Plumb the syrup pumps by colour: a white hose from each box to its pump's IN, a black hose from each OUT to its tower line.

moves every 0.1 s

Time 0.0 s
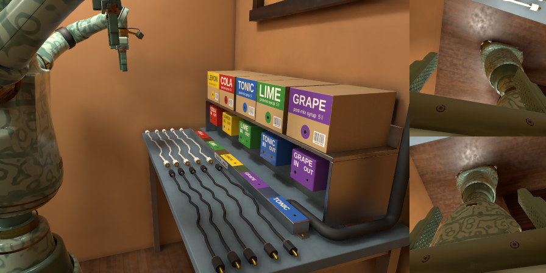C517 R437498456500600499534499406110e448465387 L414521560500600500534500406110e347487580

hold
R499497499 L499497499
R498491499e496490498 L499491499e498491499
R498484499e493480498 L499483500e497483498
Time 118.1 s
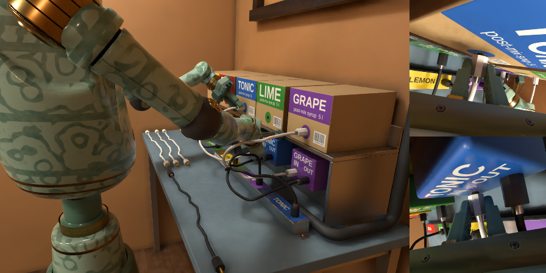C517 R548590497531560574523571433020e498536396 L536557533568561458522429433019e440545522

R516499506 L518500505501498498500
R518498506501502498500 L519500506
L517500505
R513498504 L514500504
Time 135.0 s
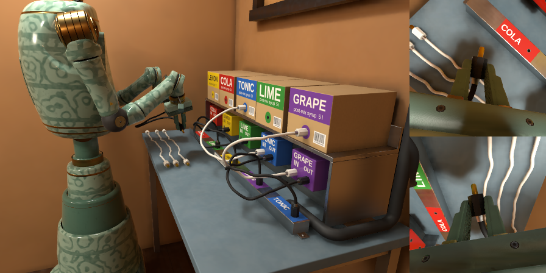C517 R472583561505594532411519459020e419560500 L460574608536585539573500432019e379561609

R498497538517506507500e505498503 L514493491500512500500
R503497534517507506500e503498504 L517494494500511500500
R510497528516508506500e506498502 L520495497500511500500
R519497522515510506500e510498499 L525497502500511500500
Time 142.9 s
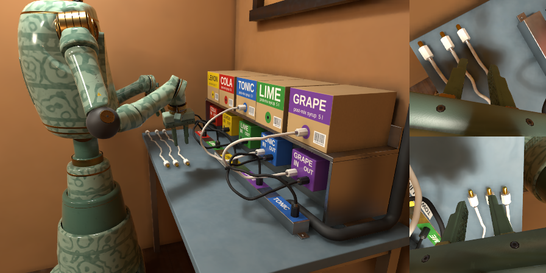C517 R477586511506598517405510470031e428550448 L441585627521585549592500461030e363561617

R502506517486498497500e479535574 L501506515500488500500
R500507520484498497500e475529582 L501507517500486500500
R500507523482497496500e485515571 L500507518500485500500
R502506524481497496500e493505557 L501507518501485500500
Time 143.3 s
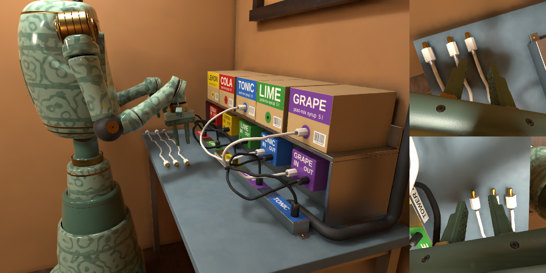C517 R478589519511599495407508464031e421561477 L442588635510585552598500481030e367562614

R502506525481497495500e497500549 L502507518501484500500
R502506525481497495500e499497541 L501508518500484499500
R501510523482497495500e502495534 L500511515500485499500
R501517517483498496500e505495523 L500519512500485500500
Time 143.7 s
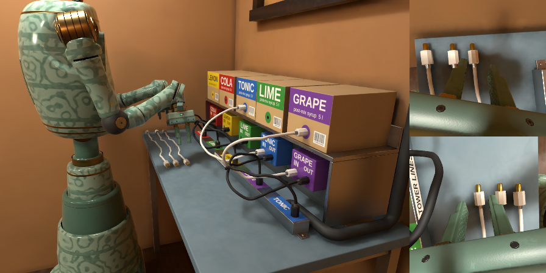C517 R479593529518593468409503459031e420560496 L442593642498585553600500504030e373562612

R501522509485498496500e505496514 L500523508500487500500
R501522503489498497500e503498507 L499522503500490500500
R500517500494498498500e501499503 L499516501500494500500
R500508500498499499500 L499508500
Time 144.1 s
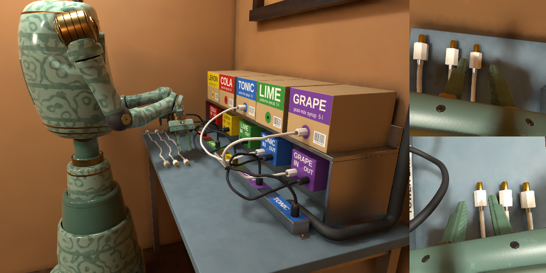C517 R479601531523585453410500457031e422559500 L442602644489585552598501520030e376562611

L500502500
hold
hold
R500505498 L499505502
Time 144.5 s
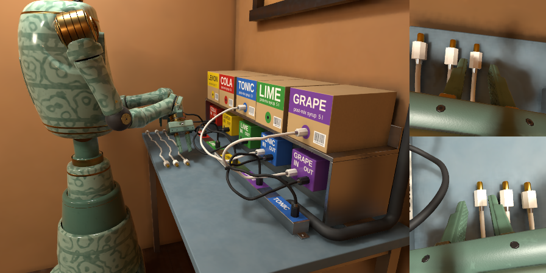C517 R479602532523585453410500456031e422559500 L442602644489585552598500520030e376562611

R500510496 L498511504501501499500
R501515495e500501498 L498516506e494498514
R502518495e499501500 L498518506500501500500
R501517496 L498516505
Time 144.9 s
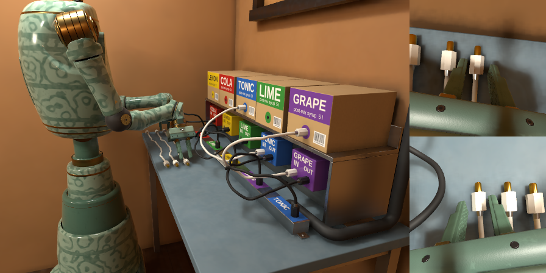C517 R480609529523585452410500456031e422559499 L441610647490584553598500519030e375561616

R501514496 L499514503500501500500
R500509498e499500502 L499510501
R500505499e497500504 L500506501
R499503500e498500503
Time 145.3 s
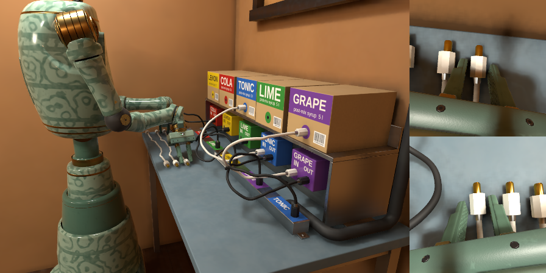C517 R480613529523585452410500456031e422559499 L441614648490584553598500518030e374560618

L500500500
hold
R500499500499500500469 L499499500500500500469
hold
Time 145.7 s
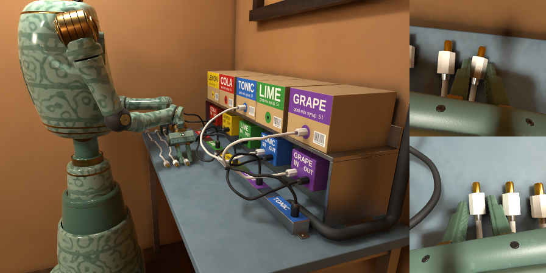C517 R480613529523585452410500456029e422559499 L441614648490584553598500518020e374560618

L500500500
hold
R500498500 L500498499
R500491501500499501500 L501491499500502500500
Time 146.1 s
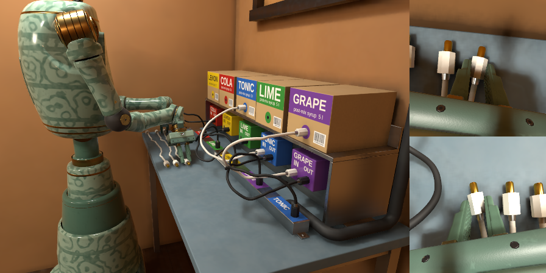C517 R480612529523585452410500456020e421559499 L441613648491584553598500518020e374560618

R499481502500496501500 L501481497500504500500
R498469501500492500500 L501468491500507500500
R498460497500490500500 L502459484500510500500e494503492
R497461485500488500500e481506491 L501460473500512500500
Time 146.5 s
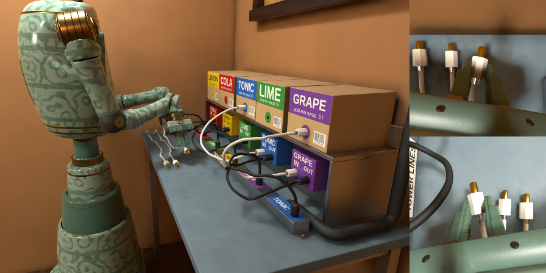C517 R479598528529585457416501445020e417560499 L442599643498585553600499505020e372561615

R496466472499487500500e476507483 L499466464500513501500
R495471460499487500500e478507473 L497470457500513501500
R495475456499488500500e484505465 L496474455500512500500
R497482464499491500500 L497481464500509500500
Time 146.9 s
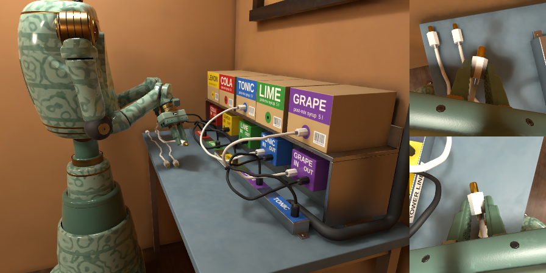C517 R477586512537585463428501431020e408563487 L441586625508585552599499487020e369563605

R498488477499495500500 L499488477500506501500
R499494489 L499494489500503501500
R499498496499499500500
hold
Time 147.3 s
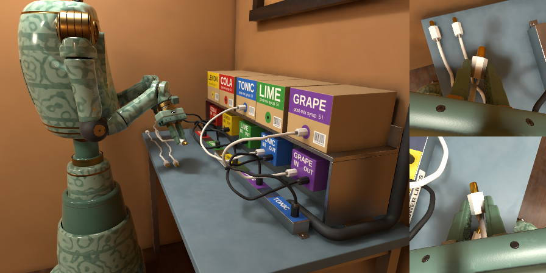C517 R477584508538585463430500428020e406563482 L440584621509585552598500483020e368563601

hold
hold
B494504500
B486510499
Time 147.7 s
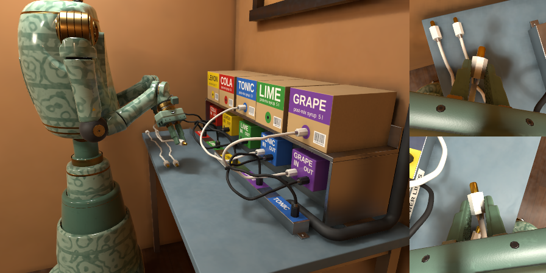C517 R476585508538585463430500428020e405563482 L439584621509585552599501483020e367563601

R498498501 B481513498
L497499501 B484511498
B492506499
hold
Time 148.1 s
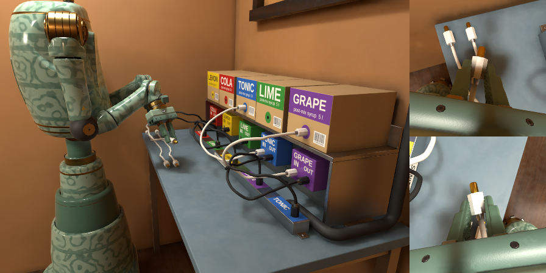C517 R468584510538584463430500428020e398563484 L432584623510585552598500482020e360563603

hold
hold
hold
hold
